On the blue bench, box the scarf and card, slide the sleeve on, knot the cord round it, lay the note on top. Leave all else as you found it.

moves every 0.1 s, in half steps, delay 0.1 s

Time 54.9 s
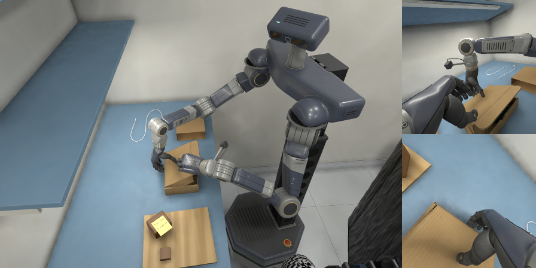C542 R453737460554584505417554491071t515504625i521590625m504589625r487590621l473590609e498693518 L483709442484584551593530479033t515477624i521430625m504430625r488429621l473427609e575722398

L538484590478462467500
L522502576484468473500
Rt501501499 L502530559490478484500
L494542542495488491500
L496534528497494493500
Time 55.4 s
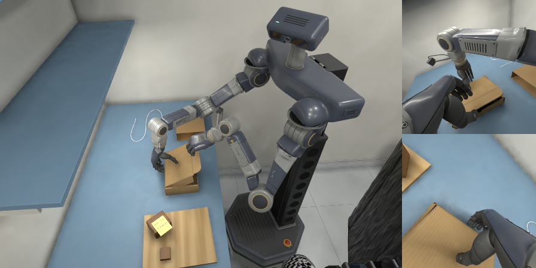C542 R452737460554584505417555491072t515503625i521590625m504589625r487590621l473590609e498693518 L490709463495595532600503507033t515477624i521430625m504429625r488429621l473427609e551714399

Rt500501500 L498520516
Rt500501500 L499508506500498500500
hold
hold
L504500501
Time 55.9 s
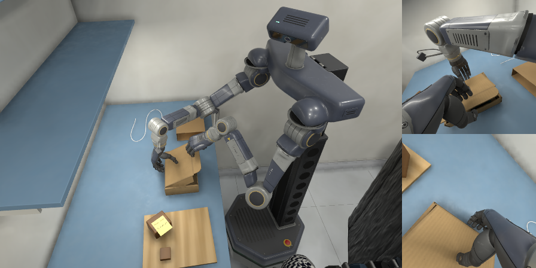C542 R453737460554584505417554491071t515504624i521590625m504589625r487590621l473590609e498693518 L489715467496595531599501510033t515477624i521430625m504429625r488429621l473427609e550715401

R504498499500500502500 L510510501e511504495
R507498497499500506500 L518522501e527514498
R510502499498498512500t500502501 L520532499499498506500e548526505
R512504502499498518500 L522538501499496510500e565534511
R512508502499500524500 L522544503498494512500e580536519
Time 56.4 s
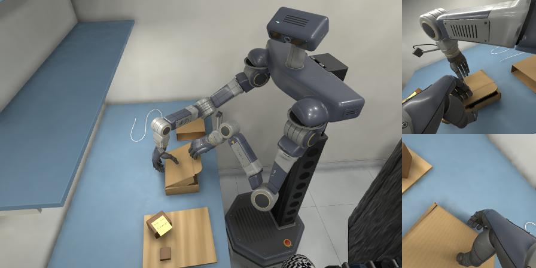C542 R453737460549587505413549490071t515504624i521590625m504589625r487590621l473590609e499695520 L492720467493595530599503511033t515477624i521430625m504429625r488429621l473427609e556718402

R512508502498502526500 L522546503498496512500e593536529
R510508503497500524500 L518542503498496512500e594530538
R508508501497500522500 L512538502499496510500e580518532
R508508501497500522500 L508536503499496510500e555506508
R508508501499500522500 L508534503498496512500e523494467
